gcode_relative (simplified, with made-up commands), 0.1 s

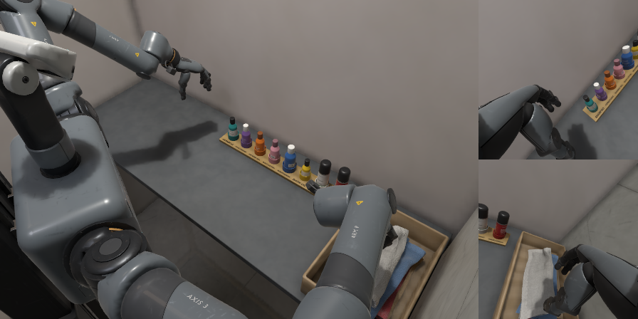R 567 -260 207, -1 -2 -100, 99 -11 -1, 58, tips 17 9 124, 27 84 125, 6 84 125, -16 84 121. L 452 447 223, -1 0 -100, -99 -15 1, 77, tips 16 0 124, 28 -93 125, 6 -93 125, -17 -93 121. Base. Camera 150 -534 933, 29 63 -72, 89 -46 -4

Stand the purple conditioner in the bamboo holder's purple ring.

T1 G91 G1 X0.0 Y0.0 Z0.0 A0.0 B0.0 C0.0 S58.0
T2 G91 G1 X-8.4 Y7.8 Z1.1 A0.4 B0.2 C-0.7 S85.8
T2 M100 (thumb) -0.1 -1.2 0.0
T2 M100 (index) -0.8 1.5 0.0
T2 M100 (ring) 0.8 1.4 0.0
